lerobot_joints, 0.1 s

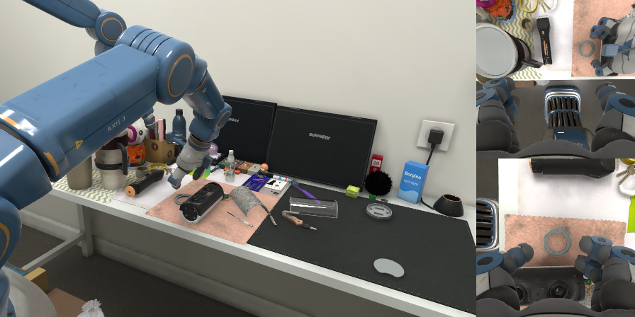R joints -6 64 -6 60 11 53 -4, 635 -54 82, 7 40 -91, 100 -1 7, 54, tips 0 -39 110, 15 38 112, -15 38 112. L joints -27 37 -14 85 -19 52 118, 565 69 244, 24 1 -97, 4 -100 0, 103, tips 0 64 116, 15 -62 117, -15 -62 117. Torso joints 92. Camera -92 -522 473, 86 37 -36, 42 -91 5
{"right_j1.pos": -5.7, "right_j2.pos": 64.0, "right_j3.pos": -6.2, "right_j4.pos": 59.6, "right_j5.pos": 11.0, "right_j6.pos": 53.0, "right_j7.pos": -4.5, "right_grip.pos": 47, "right_thumb_x.pos": 0.0, "right_thumb_y.pos": -39.0, "right_thumb_z.pos": 109.7, "right_index_x.pos": 15.3, "right_index_y.pos": 37.7, "right_index_z.pos": 111.6, "right_middle_x.pos": -15.3, "right_middle_y.pos": 37.6, "right_middle_z.pos": 111.5, "left_j1.pos": -27.1, "left_j2.pos": 37.2, "left_j3.pos": -13.7, "left_j4.pos": 85.4, "left_j5.pos": -19.3, "left_j6.pos": 51.5, "left_j7.pos": 117.6, "left_grip.pos": 90, "left_thumb_x.pos": 0.0, "left_thumb_y.pos": 63.8, "left_thumb_z.pos": 116.1, "left_index_x.pos": 15.2, "left_index_y.pos": -62.2, "left_index_z.pos": 117.4, "left_middle_x.pos": -15.2, "left_middle_y.pos": -62.2, "left_middle_z.pos": 117.4, "t1.pos": 91.8}

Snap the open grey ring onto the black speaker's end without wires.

{"right_j1.pos": -5.6, "right_j2.pos": 64.3, "right_j3.pos": -6.1, "right_j4.pos": 59.3, "right_j5.pos": 11.0, "right_j6.pos": 52.9, "right_j7.pos": -4.5, "right_grip.pos": 47, "right_thumb_x.pos": 0.0, "right_thumb_y.pos": -39.2, "right_thumb_z.pos": 109.8, "right_index_x.pos": 15.3, "right_index_y.pos": 38.0, "right_index_z.pos": 111.2, "right_middle_x.pos": -15.3, "right_middle_y.pos": 38.0, "right_middle_z.pos": 111.2, "left_j1.pos": -27.0, "left_j2.pos": 37.2, "left_j3.pos": -13.7, "left_j4.pos": 85.4, "left_j5.pos": -19.3, "left_j6.pos": 51.5, "left_j7.pos": 117.6, "left_grip.pos": 90, "left_thumb_x.pos": 0.0, "left_thumb_y.pos": 64.2, "left_thumb_z.pos": 116.3, "left_index_x.pos": 15.2, "left_index_y.pos": -62.3, "left_index_z.pos": 117.3, "left_middle_x.pos": -15.2, "left_middle_y.pos": -62.3, "left_middle_z.pos": 117.3, "t1.pos": 91.8}
